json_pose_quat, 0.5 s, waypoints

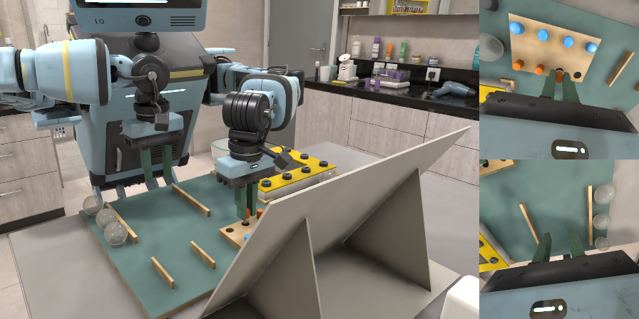R 445 -116 119, 0 0 -100, 5 -100 0, 32. L 589 10 56, 1 0 -100, 6 -100 0, 15. Base. Camera 1111 -360 420, -77 52 -37, 56 83 0
{"right": {"position": [0.445, -0.116, 0.119], "rotation": [0.001, -1.000, -0.027, 0.000], "gripper": 0.032}, "left": {"position": [0.589, 0.010, 0.056], "rotation": [0.000, 1.000, 0.028, 0.005], "gripper": 0.015}, "base": [0.000, 0.000, 0.000]}

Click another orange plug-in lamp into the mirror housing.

{"left": {"position": [0.554, 0.083, 0.108], "rotation": [0.000, 1.000, 0.028, 0.004], "gripper": 0.006}}
